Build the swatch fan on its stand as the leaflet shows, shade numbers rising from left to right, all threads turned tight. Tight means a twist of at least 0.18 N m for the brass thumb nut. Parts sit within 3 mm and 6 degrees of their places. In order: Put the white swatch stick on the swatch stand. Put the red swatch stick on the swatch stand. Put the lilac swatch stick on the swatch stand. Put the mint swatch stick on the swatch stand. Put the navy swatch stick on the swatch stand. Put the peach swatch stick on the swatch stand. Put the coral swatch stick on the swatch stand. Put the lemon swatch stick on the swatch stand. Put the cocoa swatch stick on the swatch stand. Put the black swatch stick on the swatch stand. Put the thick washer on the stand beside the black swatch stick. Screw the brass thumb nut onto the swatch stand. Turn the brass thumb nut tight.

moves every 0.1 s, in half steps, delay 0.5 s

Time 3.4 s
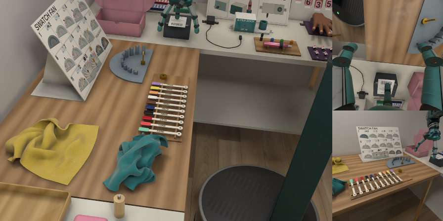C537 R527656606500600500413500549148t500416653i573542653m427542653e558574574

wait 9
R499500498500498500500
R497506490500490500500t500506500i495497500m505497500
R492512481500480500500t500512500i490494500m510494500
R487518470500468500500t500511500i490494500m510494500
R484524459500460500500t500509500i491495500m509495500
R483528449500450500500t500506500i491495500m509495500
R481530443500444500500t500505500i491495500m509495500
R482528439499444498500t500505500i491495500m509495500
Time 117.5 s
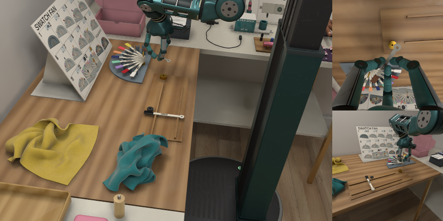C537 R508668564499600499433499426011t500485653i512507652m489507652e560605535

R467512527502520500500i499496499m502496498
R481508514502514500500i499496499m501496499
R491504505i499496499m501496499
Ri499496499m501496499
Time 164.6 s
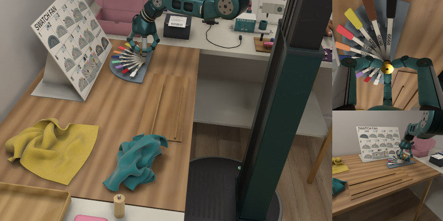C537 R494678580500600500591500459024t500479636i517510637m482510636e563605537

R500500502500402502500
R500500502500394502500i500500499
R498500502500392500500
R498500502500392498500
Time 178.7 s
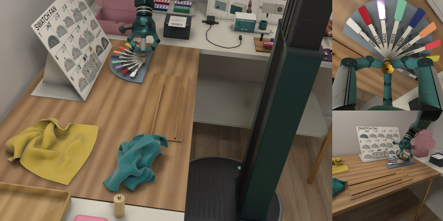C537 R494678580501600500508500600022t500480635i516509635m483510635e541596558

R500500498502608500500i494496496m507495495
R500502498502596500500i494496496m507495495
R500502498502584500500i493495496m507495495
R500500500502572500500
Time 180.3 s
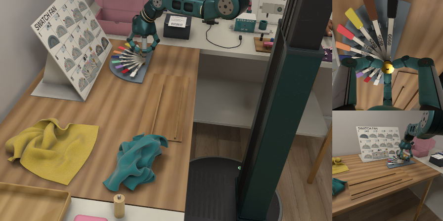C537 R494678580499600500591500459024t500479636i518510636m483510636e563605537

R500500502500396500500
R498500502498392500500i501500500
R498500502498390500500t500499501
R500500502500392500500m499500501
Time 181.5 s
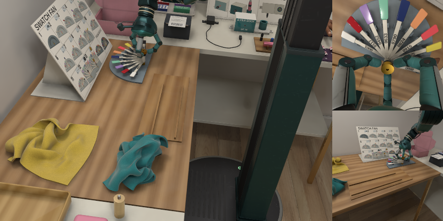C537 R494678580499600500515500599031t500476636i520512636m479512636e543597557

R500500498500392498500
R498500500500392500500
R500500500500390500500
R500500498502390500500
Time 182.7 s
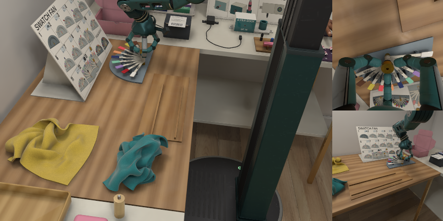C537 R494678580500600500434500425032t500475636i521512637m479512637e541600543

R500500500500402502500
R500500500500414502500
R500500500500428502500
R500500502500460502500
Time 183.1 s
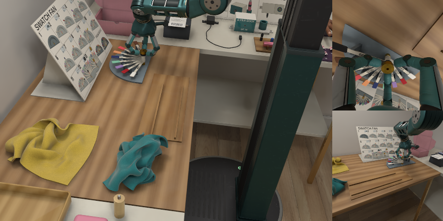C537 R494678580501600499509499400032t500475636i521512637m479512637e556604538

R500500502500486502500
hold
hold
R500500498500504500500t500504500i497498500m503498500
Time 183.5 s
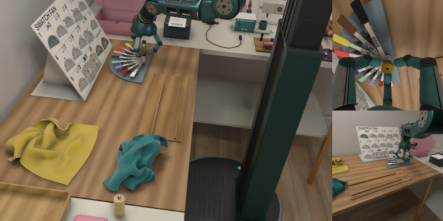C537 R494678580501600500566499425032t500475636i521512637m479512637e562605537

R500500500500508500500t500502499i497499499m502499499
R500500500500514500500t500506497i492495495m508495495
R500500500500522500500t500503500i498499500m502499500
R500500500500536500500t500503498i494497497m506497497
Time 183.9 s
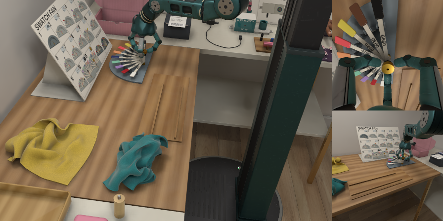C537 R494678580500600500579500439032t500475636i521512637m479512637e563605537

R500500500500554500500t500507496i489494493m511494493
R500500498500576500500t500509494i486492490m514492490
R498500500500594500500
R498500500500606500500t500508495i489494492m512493492
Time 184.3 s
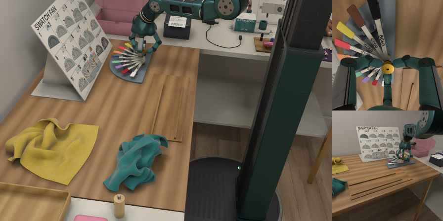C537 R494678580500600500575500434025t500479635i518510636m482510635e563605537

R498498500500610500500t500506497i490494494m510494494
R498498500500610500500i491495494m509495494
R498498500500610500500t500505497i492496495
R498500500498608498500t500504497i493496495m508495495
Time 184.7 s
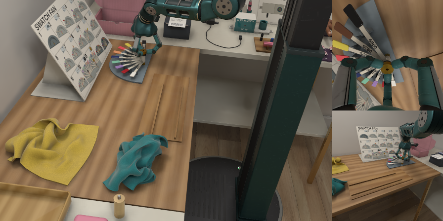C537 R494678580500600500544500410021t500480635i516509635m484510635e560605537

R500500500498608500500t500504498i494496496m507496496
R500498500498610500500t500504498
R500500500498610500500
R500500500498608500500
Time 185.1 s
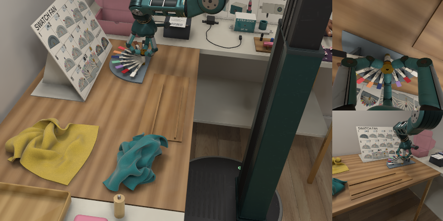C537 R494678580499600500466500406021t500480635i516509635m483510635e547602541

R500498500498608500500
R500498500498608500500
R500500500498608500500
R500500500498608500500
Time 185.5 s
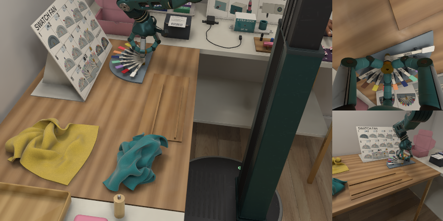C537 R494678580499600501408499461022t500480635i516509635m483510635e534596548

R500498500500608500500
R500500500500610500500
R500500500500610502500
R500500500500608502500
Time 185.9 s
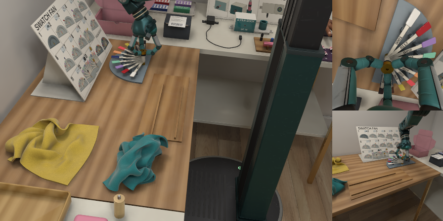C537 R494678580500600500413500550022t500480635i516509635m483510635e529590559

R500500500500608502500
R500500498500608500500i494497497
R500498498500608500500
R500500498500610502500m507496495
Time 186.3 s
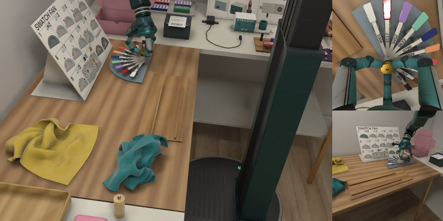C537 R494678580501600500468500595022t500480635i516509635m483510635e535593560

R500500498502610502500t500503498m506496495
R500500498502608500500
R500500498500606500500
R500500500502596500500
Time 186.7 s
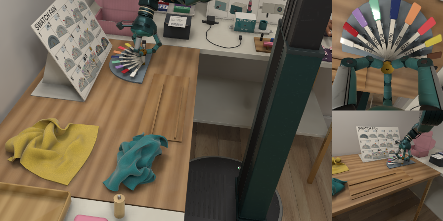C537 R494678580501600500556500583022t500480635i516510635m483510636e551601551

R500500500502584498500
R500498500502572500500t500504498i494496496m507495496
R498498500502542500500
Rm507495495
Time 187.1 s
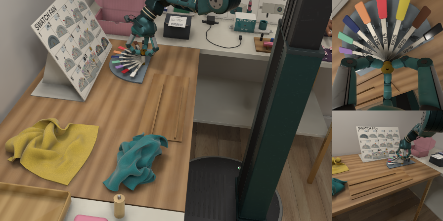C537 R494678580500600499599500515022t500480635i517510636m483510635e560604541

hold
R500498500500500500500m506496495
Rm506496496
Rt500502498i496497497m504497497
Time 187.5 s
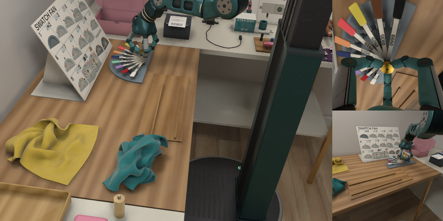C537 R494678580500600499592500461022t500480635i516510636m483510635e563605537

R500500500500496500500t500501499i499499499m501499499
R498498500500492500500t500499500i501500500m499500500
R500498500500486500500t500499500
R500500500500478500500t500498500i501501500m499501500
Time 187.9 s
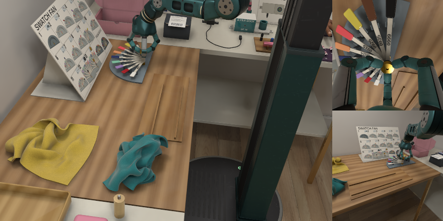C537 R494678580500600500590500456022t500480635i517510636m483510635e563605537

R500502500500462498500t500497500i502501500m498501500
R500502500500444498500
R500500500500422500500t500499500
R500500500500404500500
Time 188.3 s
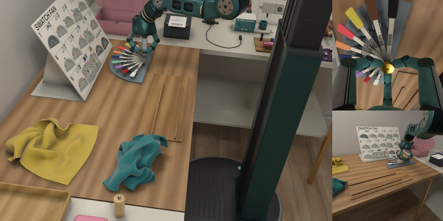C537 R494678580500600500591500460025t500479635i518510636m482510636e563605537

R500500502500394500500t500500501i501501500m499501500
R500500502500392500500
R500500502498392500500
R500500502498390500500
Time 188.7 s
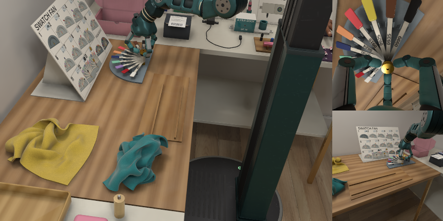C537 R494678580501600500600499493030t500476635i520511636m480511636e562605539

R500500502500390498500
R500500500500392498500
R500500500500392498500
R500498500500390498500
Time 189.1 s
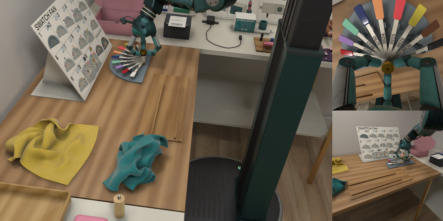C537 R494678580500600501576500566031t500476636i521512636m479512636e555603547

R500498500500392498500
R500500500500392498500
R500500500500392498500
R500498500500392498500
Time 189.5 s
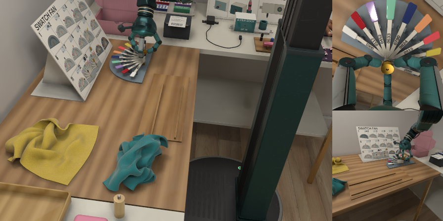C537 R494679580499600500493500600031t500476636i521512636m479512636e540595558

R500500498502390498500
R498500498502392500500
R500500498500392500500
R500500500500392500500
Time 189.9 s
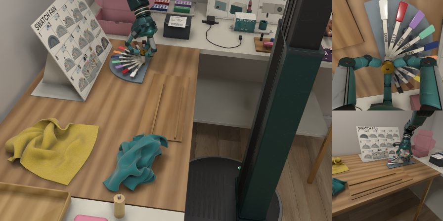C537 R494678580499600500422500563031t500476636i521512636m479512636e529590559

R500500500502390500500
R500500498502392500500
R500500498502392500500
R500500498500392502500
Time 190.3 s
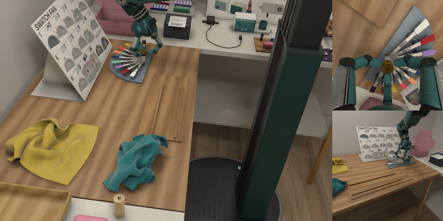C537 R494678580500600499400500496031t500476636i521512636m479512636e529591554

R502500498500390502500
R502500500500392502500
R502502500500392502500
R500502500500394502500
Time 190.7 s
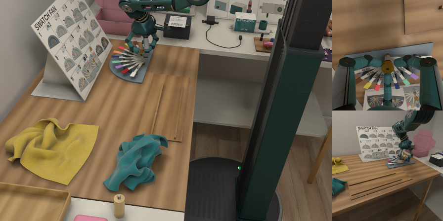C537 R493678580501600500443500418031t500476636i521512636m479512636e542600543

R500500500500404502500
R500500500500416502500
R500500500500432502500
R500500500500462502500
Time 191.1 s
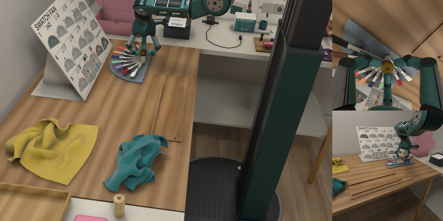C537 R494678580501600499522499402031t500476636i521512636m479512636e556604538

R500500500500488502500
hold
hold
R500500500500504500500t500504500i497498500m503498500
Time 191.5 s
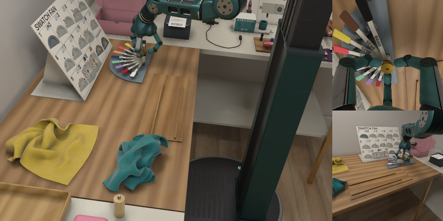C537 R494678580501600500572499430031t500476636i521512636m479512636e562605537

R500500500500508500500t500505500i496498500m504498500
R500500500500514500500t500505500i496498500
R500500500500520500500t500499500i499500500m504498500
R500502500500536500500t500503497i494496496m506496496
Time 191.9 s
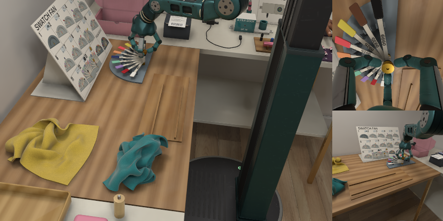C537 R494678580500600500579500439031t500476636i521512636m479512636e563605537

R502502498500554500500t500509494i487492491m513493491
R500500500500576500500t500512493i485491489m514492489
R500500500500594500500t500509495i489494493m511494493
R500498500500606500500t500510494i488493491m512493491
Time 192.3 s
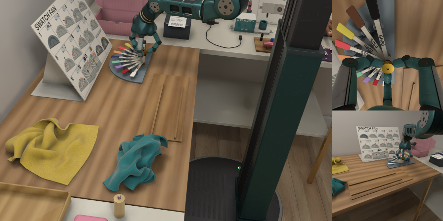C537 R494678580500600500572500431025t500480637i519511637m482511637e562605537

R500498500500608500500t500511493i486492490m514492490
R498500500500610500500t500512492i485491488m516491488
R500500500498610500500
R500498500498608498500i485491489
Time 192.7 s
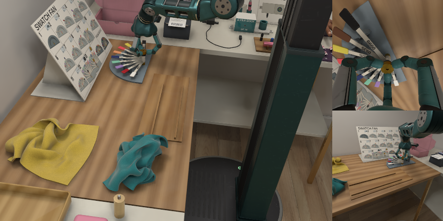C537 R494679580500600500526500403021t500480635i516509635m484510635e557604538

R500498500498608498500
R500498500500608500500
R500498500500608500500
R500498500498608500500
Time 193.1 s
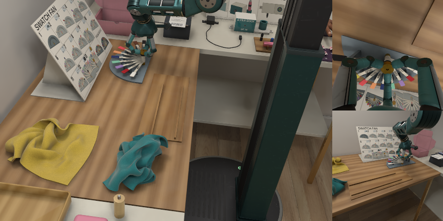C537 R494679580499600500447499415021t500481635i516509635m484509635e544600543

R500498500498608500500
R500498500498610500500
R500498500500610500500
R500500500500608500500
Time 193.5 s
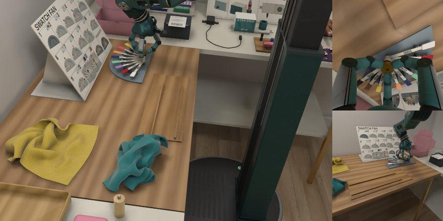C537 R494679580499600501402499481021t500481635i516509635m484509635e531594551

R500500500500608500500
R500498500500610502500
R500500500500608502500
R500500500498608502500
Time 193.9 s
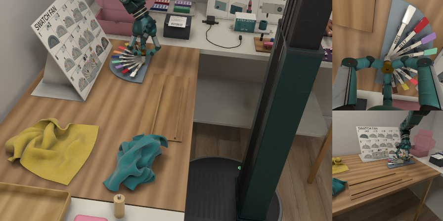C537 R494679580500600500419500559021t500481635i516509635m484509635e529590559

R500500500500606502500
R500498500500582500500
R500498498500554500500i486491490m515490489
R500500500500540500500i486490489m515490488
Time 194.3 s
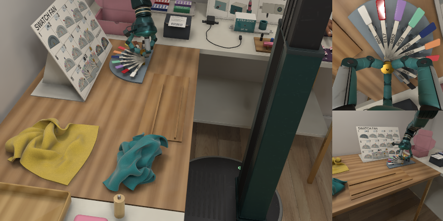C537 R494679580500600501478499598021t500481635i516509635m484509635e535593560

R500500500500538502500i486490489m515490488
R500500500500500500500i486490489m515490488
Ri486490489m515490488
Ri486490490m515490489
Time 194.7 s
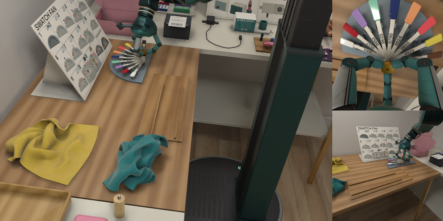C537 R494679580500600500547500589021t500481635i516509635m484509635e547600553

Ri486490490m515490489
Ri486490490m515490489
Ri486490490m515489489
R500500498500506500500i486490490m515489489
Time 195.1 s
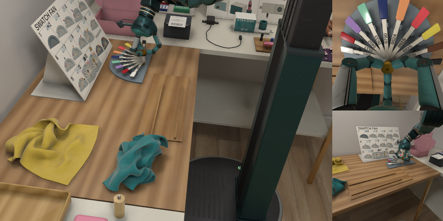C537 R494679580500600499552500585021t500481635i516509635m484509635e548600553

R500500498502514500500i486490489m515489488
R500498498502522500500i486490489m515489488
R500498498500528500500i486490489m515489488
R500498498500530500500i486490489m515489488
R500498498500532500500i486490489m515489488
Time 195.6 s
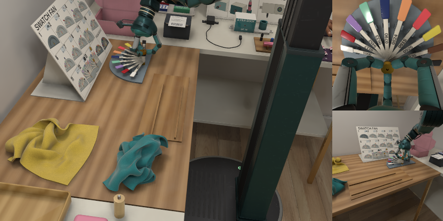C537 R494679580500600500553500585021t500481635i516509635m484509635e549600552

R500498498500532500500i486490489m514489488
R500498498500532500500i486490489m515489488
R500498498500524500500i486490489m514489488
Ri486490489m515489488
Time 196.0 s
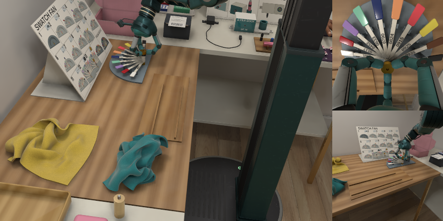C537 R494679580500600500564500577021t500481635i516509635m484509635e551601550

Ri485490489m514489488
R500498498502504500500i485490489m514489488
Ri486490489m514489488
Ri485490489m514489488
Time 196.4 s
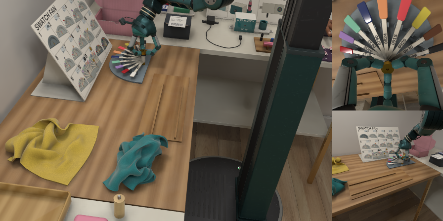C537 R494679580501600500579500561021t500481635i516509635m484509635e554602548

R500498498500508500500i485490489m514489488
R500498498500516500500i485490489m514489488
R500498498500524500500i485490489m514489489
R500498498500530500500i485489489m514489489
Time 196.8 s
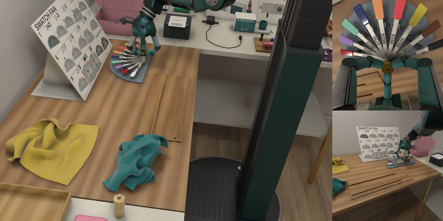C537 R494679580500600500582499557021t500481635i516509635m484509635e555603547

R500498498500532500500i486489489m514489488
R500498498500534502500i485489489m514489488
R500498498500534502500i485489488m514489488
R500498498500532500500i485489488m514489488
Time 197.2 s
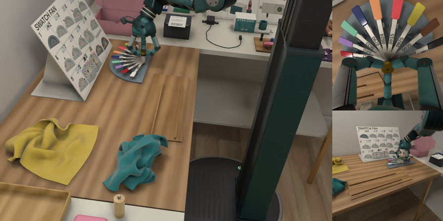C537 R494679580500600500585499553021t500481635i516509635m484509635e555603546

R500498500502524500500i485489488m514489488
R500498500502512500500i485489488m513489489
R500498500500504500500i485489488m514489488
Ri485489488m514489488
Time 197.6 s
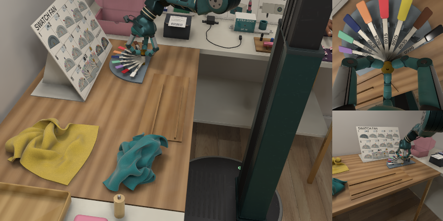C537 R494679580500600500595500531021t500481635i517510635m484509635e559604543

Ri485489489m513489489
Ri485489489m513489489
Ri485489489m513489489
Ri485489488m514489488
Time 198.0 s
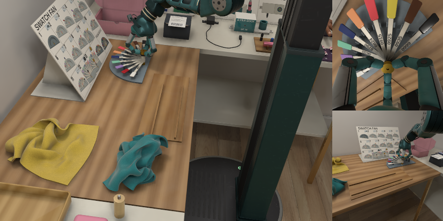C537 R494679580500600500598500518021t500481635i517510635m484509635e560604541

Ri485489488m513489488
Ri485489488m513489489
Ri485489488m513489489
Ri485489488m513489489
R500496500500504500500i485489488m513489489
R500496500500510500500i485489488m513489489
R500498500500518500500i486489488m513489488
R500498498500526500500i486489488m514489488
R500496498500530500500i486489489m513489489
R500496500500530500500i486489489m513489489
R500498500500532500500i486489489m513489489
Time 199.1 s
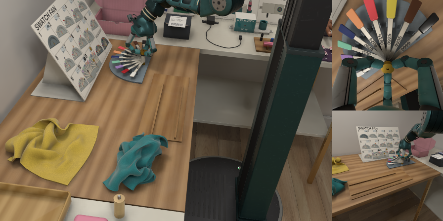C537 R494679580500600500599500516021t500481635i517510635m484509635e560604541

R500498498500532500500i486489489m514488488
R500498498500530500500i486489489m514488488
Ri486488488m514488488
R500498500500508500500i486488488m514488488
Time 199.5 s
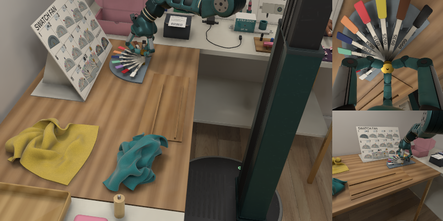C537 R494678580500600500600500498021t500481635i516509635m484509635e562605539

Ri486489489m514488488
Ri486489489m514488488
R500498498500504500500i486488489m514488488
R500498498500512500500i486488489m514488488
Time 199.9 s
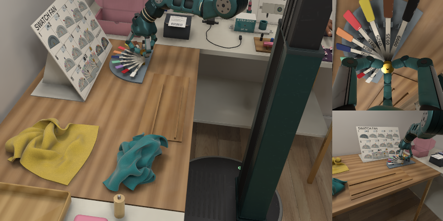C537 R494678580500600500598500478021t500481635i517510635m484509635e563605538

R500498500500520500500t500512492i486488489m514488488
R500498500500524500500i486488488m514488488
R500498500502522500500i486488489m514488488
R500498500500514500500i486488489m514488488
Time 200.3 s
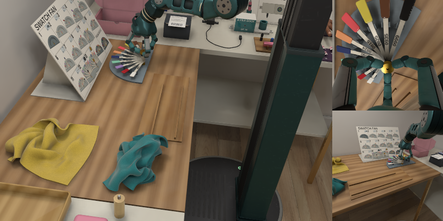C537 R494678580500600500597500477021t500481635i517510635m484509635e563605538

Ri486488489m513488488
Ri486488488m513489488
Ri486488488m513488488
Ri486488488m513488488
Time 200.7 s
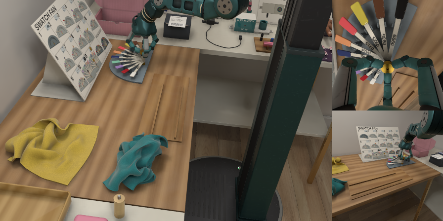C537 R494678580500600500594500467021t500481635i517510635m484509635e563605537

Ri486488488m513488488
Ri486488488m513488488
Ri486488488m513488488
Ri486488489m513488488
